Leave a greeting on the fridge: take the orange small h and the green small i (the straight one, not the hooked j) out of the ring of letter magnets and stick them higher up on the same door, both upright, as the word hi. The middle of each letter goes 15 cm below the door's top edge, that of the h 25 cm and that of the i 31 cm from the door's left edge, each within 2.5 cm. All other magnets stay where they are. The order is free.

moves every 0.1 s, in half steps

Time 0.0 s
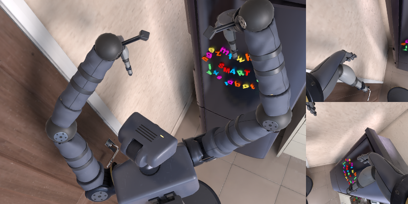C561 R528669382500600500472500596096t515488623i521606624m504606625r487607622l472604602e554690328 L443684390500600500528500404096t515512623i521394624m504394625r487393622l472396602e394681328

hold
Rm500498500
Ri498500500m500481499r500489501l500498501
Ri496500500m500456485r500458494l502476507
Ri495500500m502444462r502436467l506446496
Rm502457456r503447447l507438468
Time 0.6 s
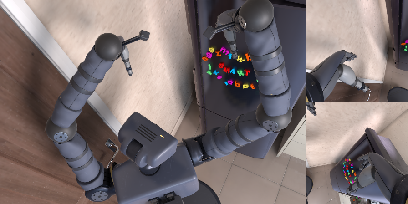C561 R528669382500600500472500596077t515488623i517605624m505554601r488552605l476565606e554690328 L443684390500600500528500404096t515512623i521394624m504394625r487393622l472396602e394681328

Ri498500500m502481467r502475452l504461454
Rm501495486l501487464
Rm500498493l501500485
Rm500500495r500500498l501500497
R500502500l501500498 L500502500
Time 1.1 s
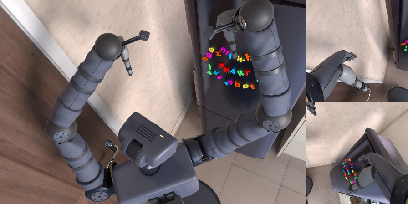C561 R528669382500600500472500596072t515488623i516605624m506543575r490540567l479539563e554690328 L443684390500600500528500404096t515512623i521394624m504394625r487393622l472396602e394681328

R500508500e500508500 L500508500e500508500
R500518500l500500498e499518501 L500518500e500520500
R500528500l500500498e499528501 L500528500e500530500
R500534500e497536500 L500534500e501536499
R500542500e501542499 L499542501e499540499
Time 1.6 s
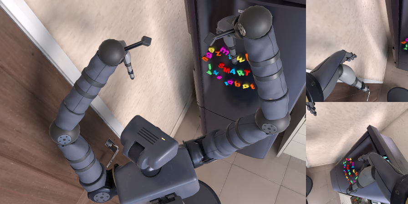C561 R528676382500600500472500596072t515488623i516605624m506544574r490540567l478539560e554696328 L443692390500600500528500404096t515512623i521394624m504394625r487393622l472396602e394686328

R499548499e507546498 L499548499e493542502
R499550499e508548497 L499550499e492542500
R500546500e504546499 L500546500e494542500
R500542500e500542500 L500542500e499542501
R500540500e500540500 L499540499e500542500
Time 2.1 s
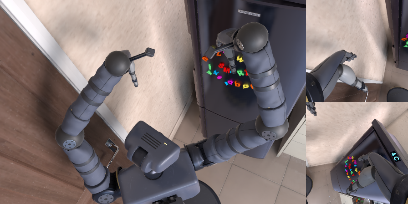C561 R528689382500600500472500596072t515488623i516605624m506544574r490540567l478539560e556709328 L444705390500600500528500404096t515512623i521394624m504394625r487393622l472396602e393698328

R500538500e497540500 L499538499e501540499
R500540500e499540501 L500540500e501540499
R499542499e500542500 L500542500e500542500
R499540499e500542500 L500540500e500542500
R500538500e497538500 L500538500e500540500
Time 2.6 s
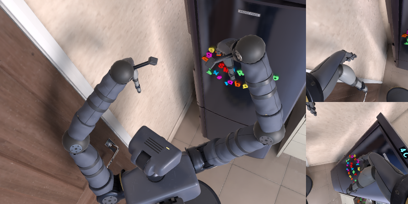C561 R528700382500600500472500596072t515488623i516605624m506544574r490540567l478539560e556720328 L444716390500600500528500404096t515512623i521394624m504394625r487393622l472396602e393709328

R499540501e500540500 L499540499e499540501
R500540500e500540500 L499540499e500540500
R500538500e499540501 L499538501e501540499
R499540499e500540500 L500540500e500540500
R499540499e500540500 L500540500e500540500
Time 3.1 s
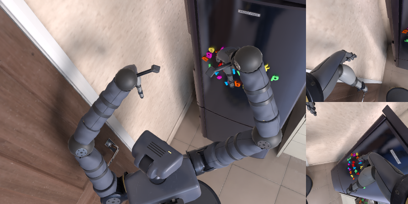C561 R527711382500600500472500596072t515488623i516605624m506544574r490540567l478539560e555731328 L443727390500600500528500404096t515512623i521394624m504394625r487393622l472396602e393720328

R500540500e500540500 L500540500e500540500
R500538500e497538500 L500538500e503540500
R500540500e500542500 L499542499e500542500
R500540500e499542501 L499540499e500542500
R500542500e500542500 L500540500e500542500
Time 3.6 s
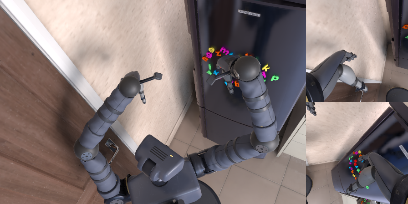C561 R528722382500600500472500596072t515488623i516605624m506544574r490540567l478539560e555742328 L443738390500600500528500404096t515512623i521394624m504394625r487393622l472396602e393731328

R499540499e500540500 L500540500e501540501
R500540500e500540500 L500542500e500540500
R500540500e500540500 L500540500e500540500
R499540499e500540500 L500538500e500540500
R499536499e496536501 L499534499e503540500
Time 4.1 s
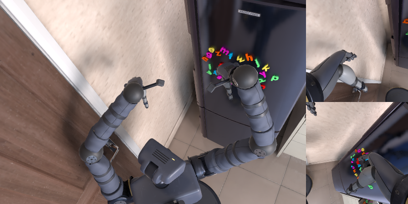C561 R527733382500600500472500596072t515488623i516605624m506544574r490540567l478539560e555753328 L443749390500600500528500404096t515512623i521394624m504394625r487393622l472396602e393742328

R500526500e487532504 L499528499e510540498
R500516500e489520503 L500518500e508528500
R500508500e497510500 L500508500e503512500
hold
hold
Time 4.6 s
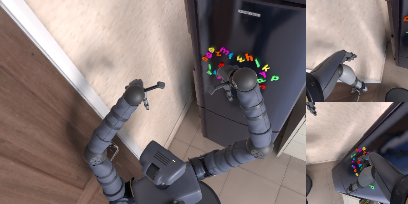C561 R528736382500600500472500596072t515488623i516605624m506544574r490540567l478539560e554758328 L443752390500600500528500404096t515512623i521394624m504394625r487393622l472396602e394748328

R501502501501498499500t500502500i500499500 L500502500
R501504504503496494500t500510501i499491501
R504506507506494489500t500512501i499489501
R507506510510490484500t500513499i500485496
R511508514514486480500t500512493i500486490
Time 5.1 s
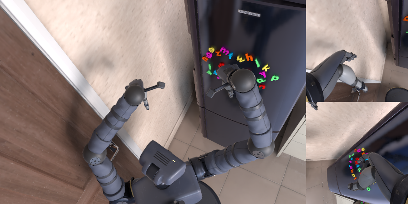C561 R529737384507600504467498595054t515500624i515593625m506544574r490540567l478539560e555758328 L443752390500600500528500404096t515512623i521394624m504394625r487393622l472396602e394748328

R513512518517484474500t500513486i501485483
R514514520517484472500t501512484i501489486
R514516520517484472500t501511488i501490492
R514516517517482472500t500504496i500500501l501500499
R514514517517482472500t500509497i501495498m500500498r500501498l501500498
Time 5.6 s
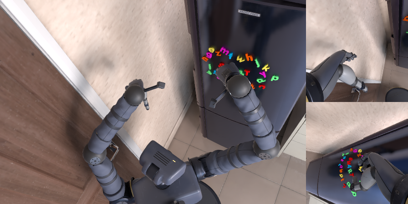C561 R534741390532591525450494587027t516518607i516575609m506544574r490540566l479539560e560763327 L443752390500600500528500404096t515512623i521394624m504394625r487393622l472396602e394748328

R516514518518482473500t500502499i500498499m500499500r500500499l500500499
R516516518518482473500t500508497i501491496m500500498r500501498l500500498
R516518518517482472500t501500500i500499501m500500501r500500501l500500501
R516516518517484472500t500501500i500497500r500501500l501500500
R516516518517484472500t501506499i501495499m500500498r500500498l500501498
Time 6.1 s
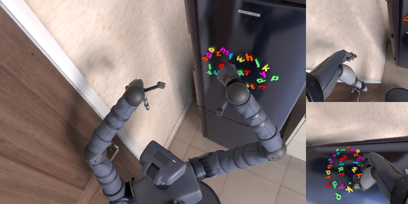C561 R539745396549575545436496576019t517523606i517569607m506544573r490541565l479539559e568770328 L443752390500600500528500404096t515512623i521394624m504394625r487393622l472396602e394748328

R516516518517482472500t500499501i500502501m500500501r500500501l500500501
R517516520517482472500l500500501
R517516520517482472500r500500502
R517516520517482472500t500498500
R517516520517482474500
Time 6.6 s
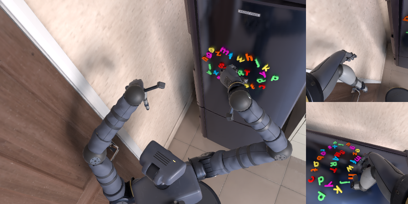C561 R544748402557551565423504564021t517522606i517572608m506544574r490540566l479539560e576780331 L443752390500600500528500404096t515512623i521394624m504394625r487393622l472396602e394748328

R519516521517482474500
R519514521517484472500
R519514521517484472500
R519514521517482472500
R519514521517482472500
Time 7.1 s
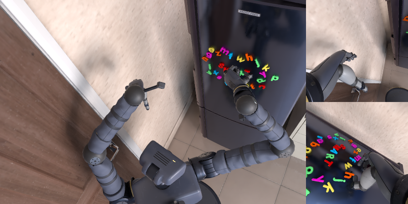C561 R549751409555524580416516552021t517522606i517572608m506544574r490540566l479539560e582794337 L443752390500600500528500404096t515512623i521394624m504394625r487393622l472396602e394748328

R517512522515484473500
R516510521515486476500
R514508517512486479500
R511508514508490483500
R509506511507492487500
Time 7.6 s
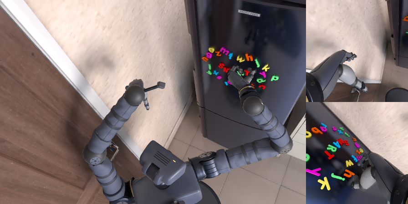C561 R553753414547504588415527545021t517522606i517572608m506544574r490540566l479539560e585807344 L443752390500600500528500404096t515512623i521394624m504394625r487393622l472396602e394748328

R506502506506494491500
R503502503503498494500
R501500501
R500500500500500500500
R500500500
hold
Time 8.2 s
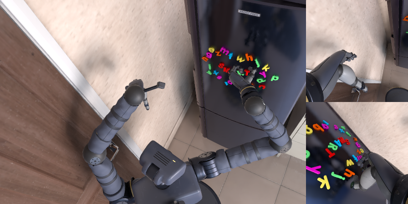C561 R554753415545501589415529543021t517522606i517572608m506544574r490540566l479539560e586810346 L443752390500600500528500404096t515512623i521394624m504394625r487393622l472396602e394748328

R501500501
R503500506
R507500515
R514500528501500499500
R520500537
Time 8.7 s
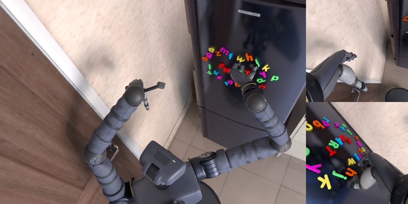C561 R556753419546500589415529544021t517522606i517572608m506544574r490540566l479539560e586811347 L443752390500600500528500404096t515512623i521394624m504394625r487393622l472396602e394748328

R520498537
R519498532499500499500
R513498524
R509500517
R504500513
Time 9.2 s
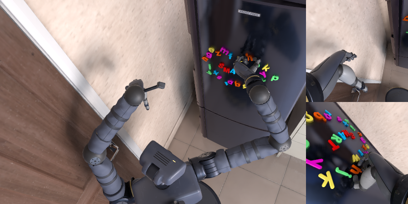C561 R560753427546500589415530543021t517522606i517572608m506544574r490540566l479539560e585810348 L443752390500600500528500404096t515512623i521394624m504394625r487393622l472396602e394748328

R503500508
hold
hold
hold
R501500501i499501500
R503500503
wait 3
Rt500505500i500496500
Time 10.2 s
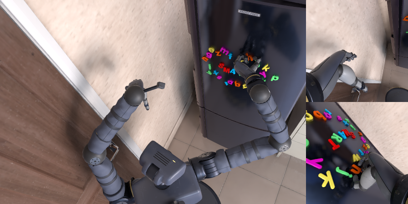C561 R561753427545500589415530543021t517522606i517572607m506544574r490540566l479539560e585810348 L443752389500600500528500404096t515512623i521394624m504394625r487393622l472396602e394748328

hold
Ri500496500
Ri500496500
Ri500496501
Rt501501501i501496501
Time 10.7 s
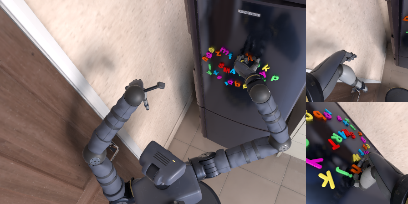C561 R561753427545500589415530543013t517527606i517566607m506544574r490540566l479539560e585810348 L443752389500600500528500404096t515512623i521394624m504394625r487393622l472396602e394748328

Rt501502501i501496501
Rt501503500i501495500
Rt500499500i500499500
Rt500500499i500499499m500500499r500500498l500500499
Rm500500497l500500498
Rr500500497
Rt500501500l501500498
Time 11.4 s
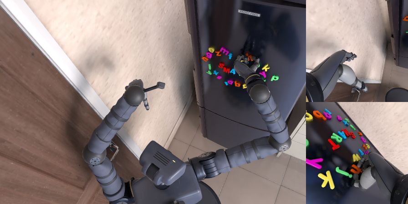C561 R560753427546500589415530543011t517528606i518565607m506544572r490540564l478539558e585810348 L443752389500600500528500404096t515512623i521394624m504394625r487393622l472396602e394748328

hold
hold
R500496503
R499490504
R496484504
R494482506
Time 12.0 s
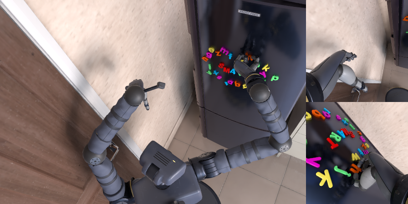C561 R560751427546500589415530543011t518528606i518565607m506544571r490540563l479539557e585807346 L443752389500600500528500404096t515512623i521394624m504394625r487393622l472396602e394748328

R494480506i500498500m500500499
R496478504r500501499
R496478504
R496480504t500501500i500499500
R496486504
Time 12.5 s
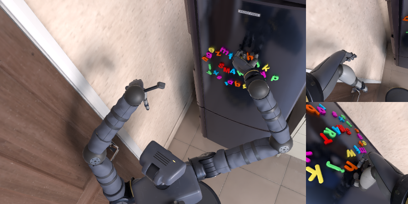C561 R559746428546501589415530543010t518529606i518563607m506544570r490541562l479539557e584800343 L443752389500600500528500404096t515512623i521394624m504394625r487393622l472396602e394748328

Ri500499500
Ri500499500
hold
R500500500
R496502493t500498501i500502501m500500501r500500501
R494504486t500494502i499508501m500500502r500500502l500500502
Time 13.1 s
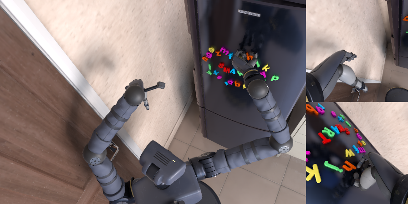C561 R558745428546500589415530543009t517529606i518563607m506543571r490541563l479539557e583799343 L443752390500600500528500404096t515512623i521394624m504394625r487393622l472396602e394748328

R496504484497498492500t499492501i498511501m500499503r500499503
R496504487491498483500t499493501i498509500m500500503r500499503
R497506489487500476500t499496500l500500501
R497506492484500470500t500498499l500500501
R500506494484500468500t500499499
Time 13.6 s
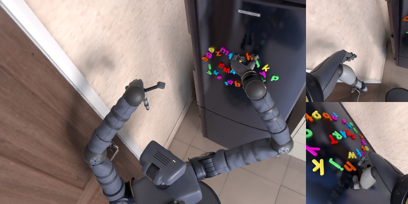C561 R557747425545500589423551538023t517521607i516573608m506543574r490540566l479539559e583796341 L443752390500600500528500404096t515512623i521394624m504394625r487393622l472396602e394748328

R500506494483500466500
R500506494481500468500
R501506496481502468500
R501506496483502466500
R500506497483500466500
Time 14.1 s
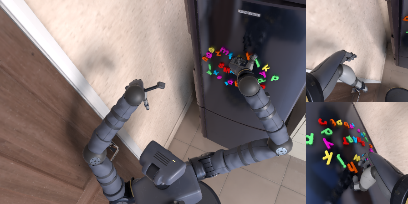C561 R558748423545500589444578528023t517520606i516573608m506543574r490540566l479539559e579787338 L443752390500600500528500404096t515512623i521394624m504394625r487393622l472396602e394748328

R501506499481500468500
R501506499481500468500
R503506497484500468500
R503506497484500468500
R501506499481500468500
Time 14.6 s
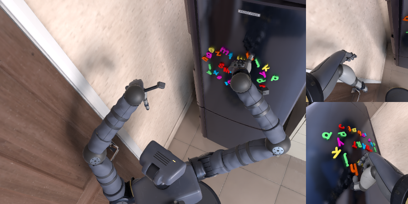C561 R558750423545501589471595514023t517520606i516573608m506543574r490540566l479539559e575780336 L443752390500600500528500404096t515512623i521394624m504394625r487393622l472396602e394748328

R501506499481500468500
R501506499484500468500
R504508499484500468500
R504508499484500470500
R503506500487500476500
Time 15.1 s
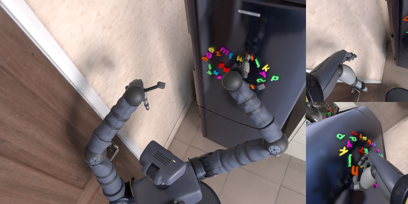C561 R559752423545501589500600499023t517520606i516573608m506543574r490540566l479539559e572775335 L443752390500600500528500404096t515512623i521394624m504394625r487393622l472396602e394748328

R501504501490502482500
R503504503493500485500
R501504501494500489500
R503502500496500493500
hold
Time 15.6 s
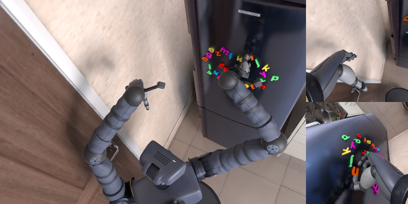C561 R560753423546501589511599493023t517520606i516573608m506543574r490540566l479539559e570773335 L443752390500600500528500404096t515512623i521394624m504394625r487393622l472396602e394748328

hold
hold
L500496500
Re507500504 L500490500e500490500
R500502500e511496506 L500480500e499478499
R500502500e516492504 L499472499e497470500
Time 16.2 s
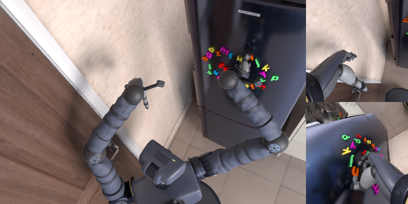C561 R560753423546501589511599493023t517520606i516573608m506543574r490540566l479539559e572773335 L443749390500600500528500404096t515512623i521394624m504394625r487393622l472396602e395746328

Re514490503 L500470497e497468500
Re514488503 L500470500e499468499
Re511490503 L500474500e500472500
R500498500e507492501 L500480500e500480500
Le500490500
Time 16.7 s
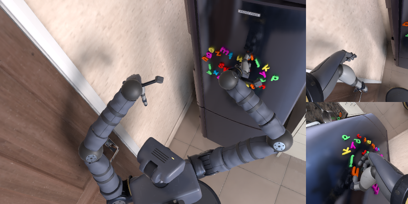C561 R560753423546501589511599493023t517520606i516573608m506543574r490540566l479539559e575770336 L444742390500600500528500404096t515512623i521394624m504394625r487393622l472396602e394738328

hold
hold
hold
hold
R501500504
R504500510500502500500
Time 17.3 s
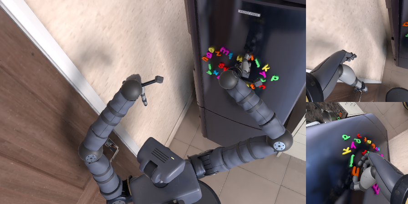C561 R560753424546501589511599493023t517520606i516573608m506543574r490540566l479539559e575770336 L443742390500600500528500404096t515512623i521394624m504394625r487393622l472396602e394738328

R506500514
R506500514
R504500510
R503500506
hold
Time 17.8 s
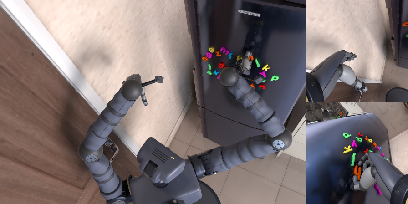C561 R561753426547502588511599493023t517520606i516573608m506543574r490540566l479539559e575770337 L443742390500600500528500404096t515512623i521394624m504394625r487393622l472396602e394738328

hold
R500500503
hold
Rt500504500i500496500
Rt500505500
Ri500495500
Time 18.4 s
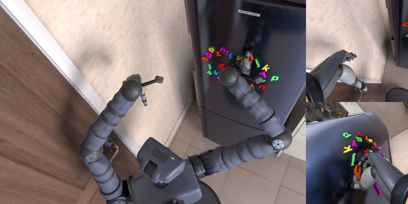C561 R561753427547502588511599493018t517524606i517570607m506543574r490540566l479539559e574769337 L443742389500600500528500404096t515512623i521394624m504394625r487393622l472396602e394738328

Ri501495500
Rt500502500
Rt500497500i501495500
Rt500498500i499500500r500500499
Rt500499500m500500499l500500499
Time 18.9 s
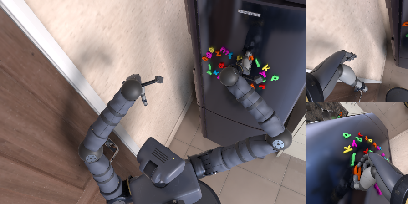C561 R562753427547501588511599493017t516523606i517566607m506543574r490540565l478539559e574769337 L443742390500600500528500404096t515512623i521394624m504394625r487393622l472396602e394738328

Rt501502500i499500500m500500498r500501498l500500498
Rt500502500i500499500
Rm500500498
Rt500501500r500500499
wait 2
R497494503501502504500
R492488506503502508500
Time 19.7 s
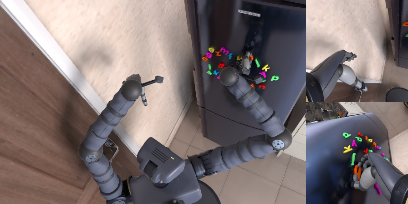C561 R561753427547502588510599493015t517525606i517566608m506543571r490541563l478539558e574769338 L443742389500600500528500404096t515512623i521394624m504394625r487393622l472396602e394738328

R489482509504500510500
R485480510504500510500i500498500
R485478510507500510500
R487478510507500510500
R490478507506500511500
